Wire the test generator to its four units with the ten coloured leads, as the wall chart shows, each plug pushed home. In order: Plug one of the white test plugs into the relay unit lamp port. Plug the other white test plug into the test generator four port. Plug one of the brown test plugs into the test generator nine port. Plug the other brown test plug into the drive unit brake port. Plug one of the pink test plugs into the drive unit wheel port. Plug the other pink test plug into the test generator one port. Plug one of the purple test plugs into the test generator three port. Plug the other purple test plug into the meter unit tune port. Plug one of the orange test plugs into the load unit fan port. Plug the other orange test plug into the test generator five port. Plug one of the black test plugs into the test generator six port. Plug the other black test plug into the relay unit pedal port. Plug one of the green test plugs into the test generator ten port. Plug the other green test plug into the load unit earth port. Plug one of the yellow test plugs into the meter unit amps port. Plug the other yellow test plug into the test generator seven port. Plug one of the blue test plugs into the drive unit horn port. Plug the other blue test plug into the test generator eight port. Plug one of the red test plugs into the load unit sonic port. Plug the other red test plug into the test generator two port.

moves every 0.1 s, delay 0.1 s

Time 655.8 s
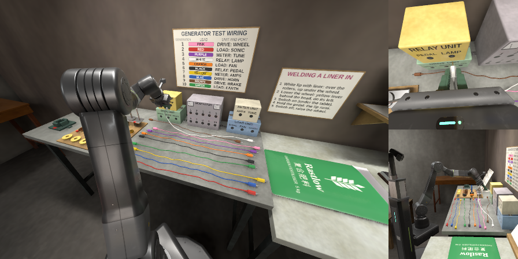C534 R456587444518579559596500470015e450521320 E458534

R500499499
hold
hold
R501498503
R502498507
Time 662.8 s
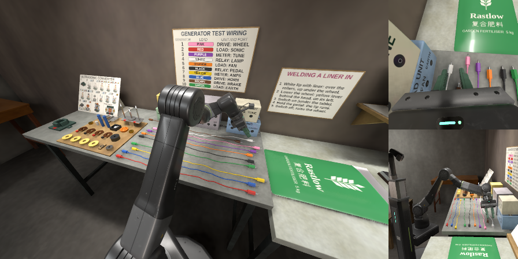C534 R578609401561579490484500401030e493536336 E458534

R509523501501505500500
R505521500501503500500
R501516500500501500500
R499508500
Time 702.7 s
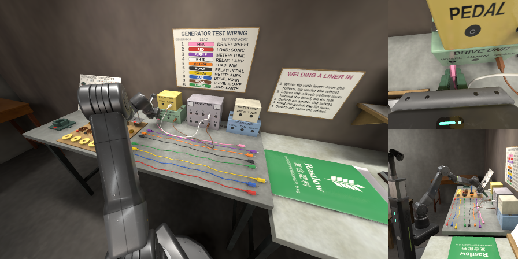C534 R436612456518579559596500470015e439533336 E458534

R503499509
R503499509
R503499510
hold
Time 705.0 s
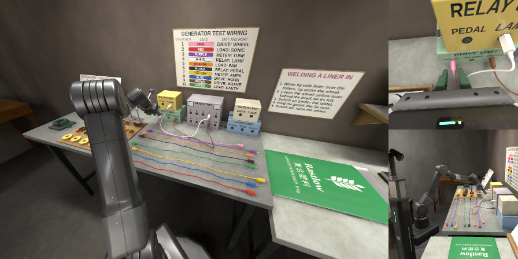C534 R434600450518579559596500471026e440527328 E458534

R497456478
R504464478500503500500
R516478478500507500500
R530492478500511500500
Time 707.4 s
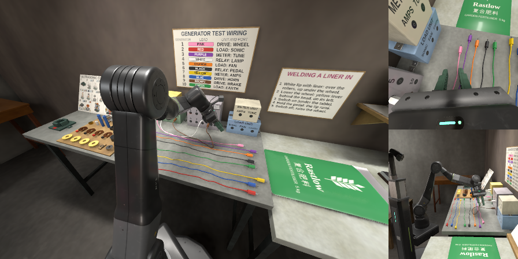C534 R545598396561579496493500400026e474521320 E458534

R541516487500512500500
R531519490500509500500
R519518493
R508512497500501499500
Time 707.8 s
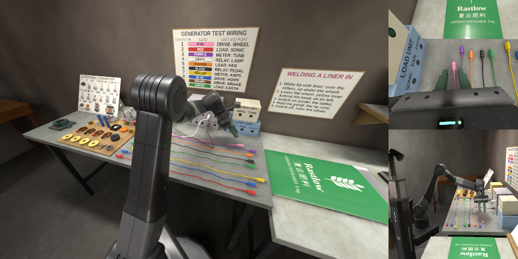C534 R558604392560579488480500402026e482525325 E458534

hold
hold
hold
hold
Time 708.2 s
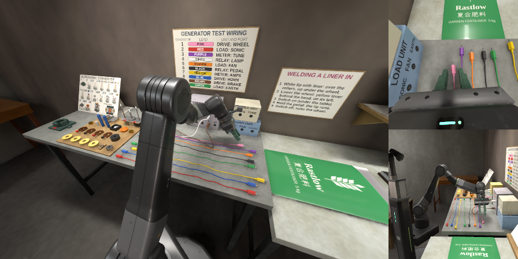C534 R560607392560579487480500402026e482526326 E458534

R500500499
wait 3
R504506499
R509514498
R511521497
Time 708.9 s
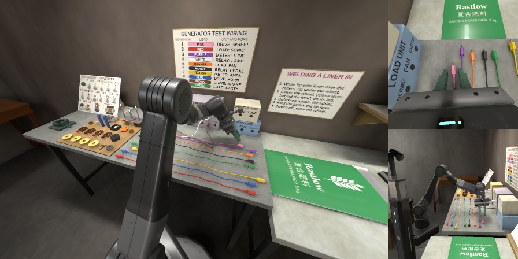C534 R563611391560579487479500402026e484527327 E458534

R508524497
R504521498
R501515499
R499508500
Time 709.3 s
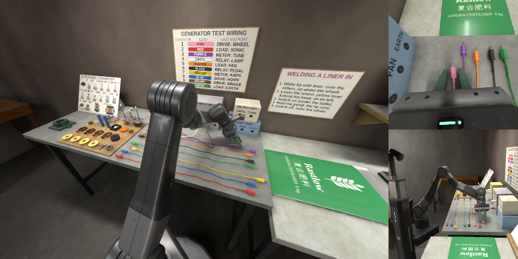C534 R564619391560579487479500402026e486529330 E458534

hold
hold
R500499499500501500474
hold
hold
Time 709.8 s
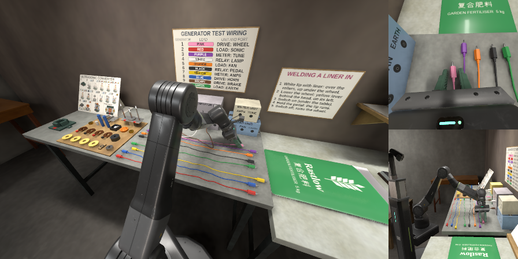C534 R564620391560579487479500402025e486530331 E458534

hold
R499497499
R497490499500499500500
R493484500500497500500
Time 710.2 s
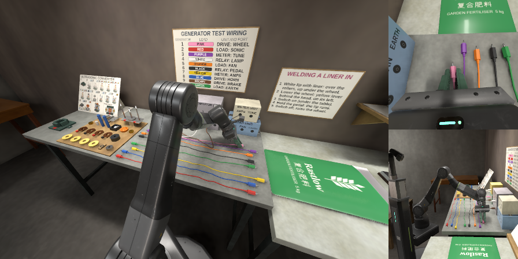C534 R564618391560579487479500402015e486529330 E458534

R485483500501493500500
R477486501500490500500
R468486502500486500500
R463485504500483500500
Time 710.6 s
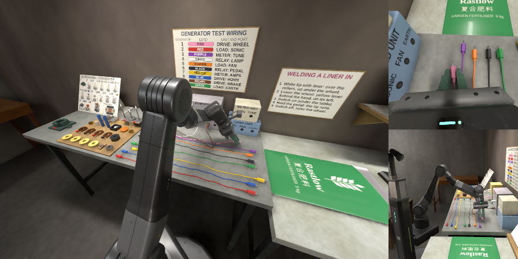C534 R557612391561579494491500400015e479523323 E458534

R461484505500482500500
R462484507500483500500
R462485509500483500500
R462485510500482501500
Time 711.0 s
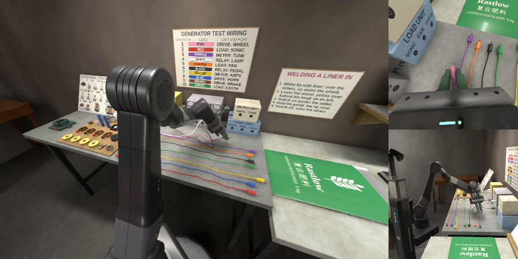C534 R540606394561578511518500402015e471517313 E458534

R463486512500482501500
R464486513500482500500
R464487515500482500500
R464487517500483501500
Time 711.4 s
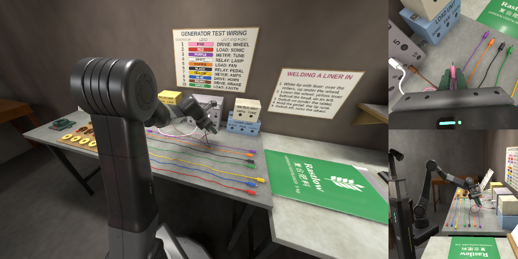C534 R524600400556579527544500410015e466514305 E458534

R465488519500483501500
R466488520500482500500
R466488522501482500500
R466489523501482500500
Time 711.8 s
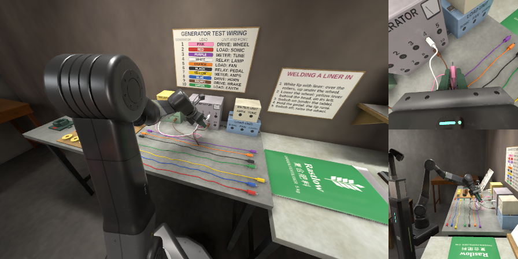C534 R509595409547579540566500425015e462513303 E458534

R467490525500482500500
R467490526500482501500
R470492527500483501500
R475495527500484500500
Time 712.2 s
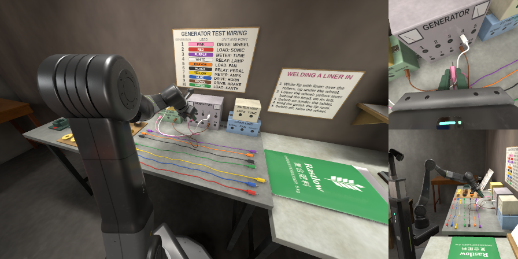C534 R493590422532579552585500448015e460514305 E458534

R485503526501485500500
R494510525501485500500
R501513519500488500500
R502510512500492500500
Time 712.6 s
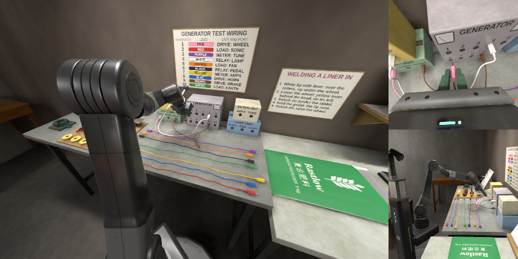C534 R489594432520579558594500467015e461517313 E458534

R502504505
hold
hold
hold
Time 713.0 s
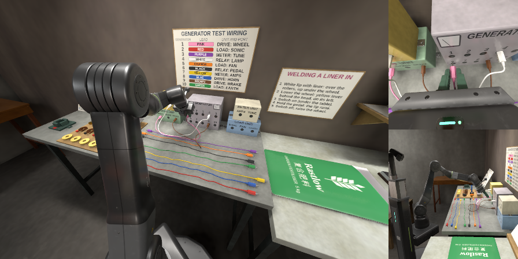C534 R489595434519579559595500470015e461517314 E458534

hold
R501499504
R503499508
R503500509
R502499506
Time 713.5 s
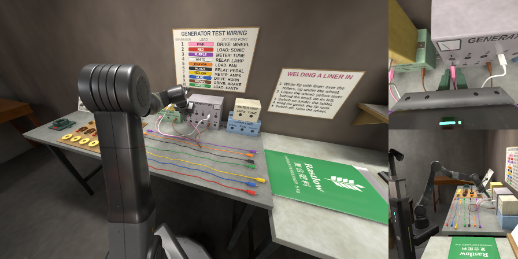C534 R490595437519579559595500470015e462519317 E458534

R502499506
R502499507
R503499508
R504499510
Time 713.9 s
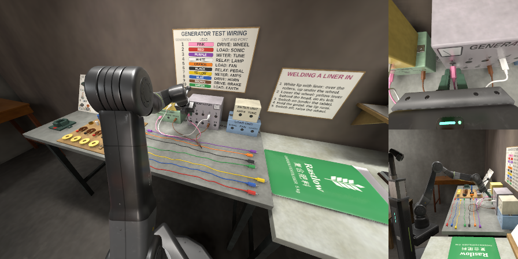C534 R491595440518579558595500470015e462520320 E458534

R503499509
R503499510
hold
hold
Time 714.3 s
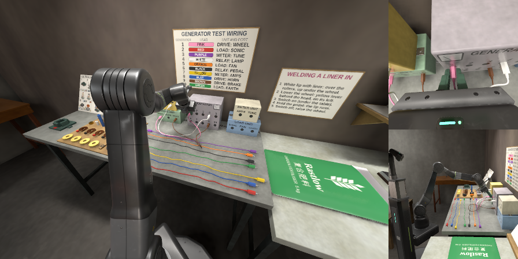C534 R492595442518580557595500470015e462521322 E458534

R501499502
R500499498
hold
R500499498
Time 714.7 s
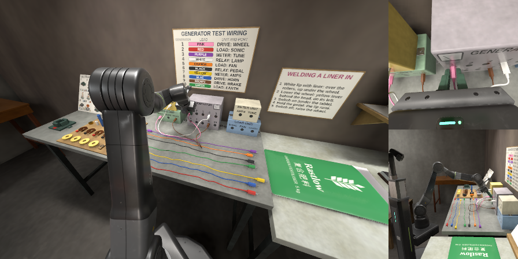C534 R491595441518579559595500470015e462520321 E458534

hold
hold
R500499498500500500511
hold
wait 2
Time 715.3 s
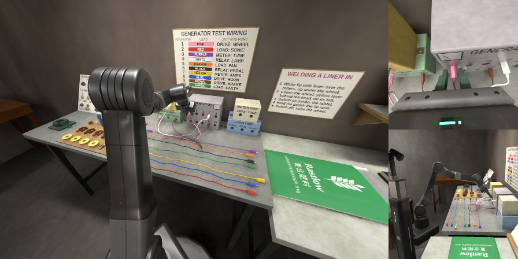C534 R491595441518579559595500470026e462520321 E458534

R499494496
R497487490
R494480484500499500500
R491476481500498500500
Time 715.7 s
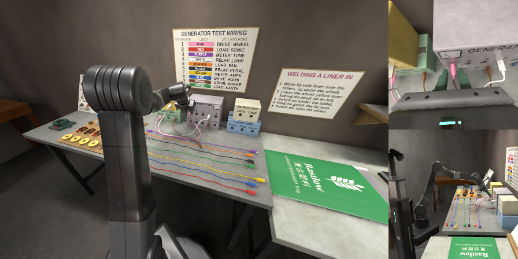C534 R490589436518579559596500471026e462518316 E458534

R486479482500495500500
R481486486500490500500
R477492490500486500500
R473495491500483500500
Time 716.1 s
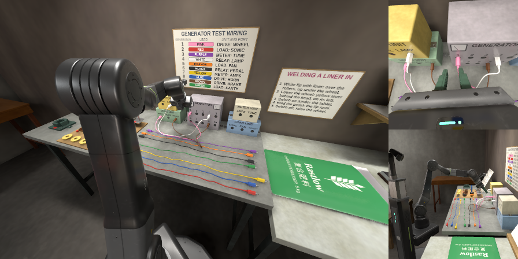C534 R481584431508579561599500487026e461515307 E458534

R471496490500482500500
R470497491500481500500
R470499492500481500500
R471501492500481501500
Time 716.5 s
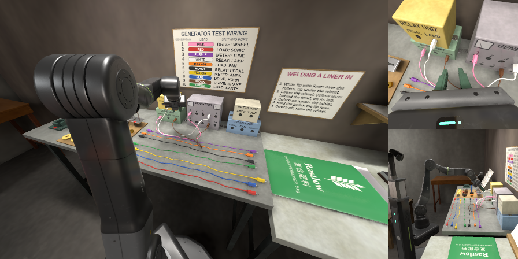C534 R470584428493579561599499512026e460513303 E458534

R471502492500481501500
R472503493500482500500
R472505494500482500500
R472507495500481500500
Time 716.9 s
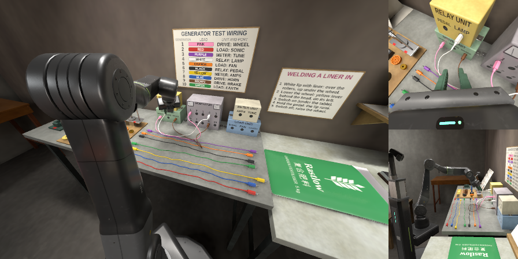C534 R457585425476579557592500539026e460513303 E458534

R472509495500481500500
R472510495499482500500
R473511496499482501500
R473513497500481501500
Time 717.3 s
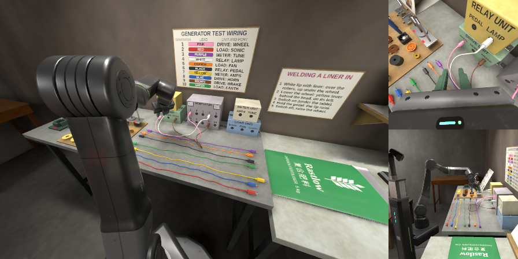C534 R445590423461579547577500563026e459514307 E458534

R474514498500481500500
R474516498500482500500
R476519499500484500500
R478523501500487500500
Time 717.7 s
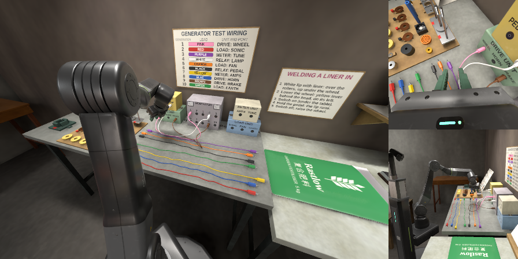C534 R434598423450579535558500582026e457517315 E458534

R482523503500491500500
R488520503
R494514501500499501500
R498506499
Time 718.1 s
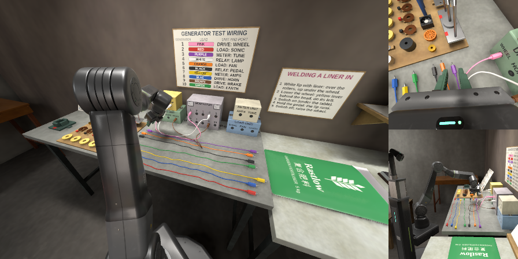C534 R428607424447579531550501586026e456521321 E458534

hold
hold
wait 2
R496506502
R492514505
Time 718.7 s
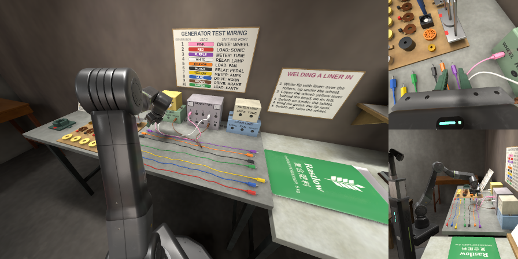C534 R428608425447579531551500586026e455521322 E458534

R491521506
R493524505
R496521502
R499515499
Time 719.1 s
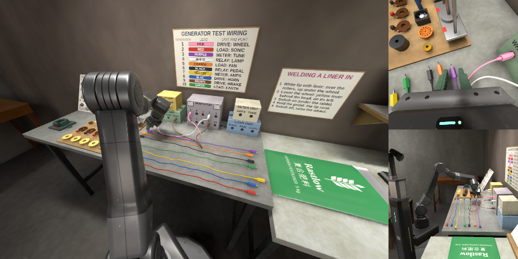C534 R425617427447579531550501586026e454524328 E458534

R500507499
hold
hold
R500498498501500500474
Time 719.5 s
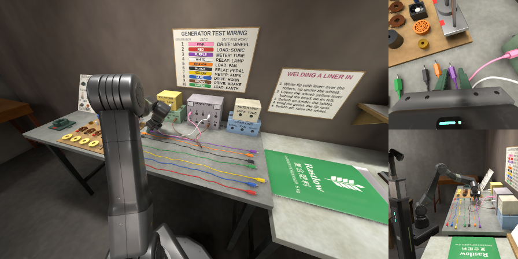C534 R425620427447579531551501586026e454525329 E458534

hold
hold
hold
R500498499
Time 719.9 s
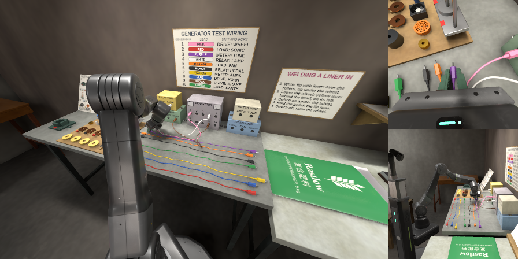C534 R425620427447579531550500586015e454525328 E458534

R499489499
R498477498500502500500
R494464497500505499500
R490455496500508499500
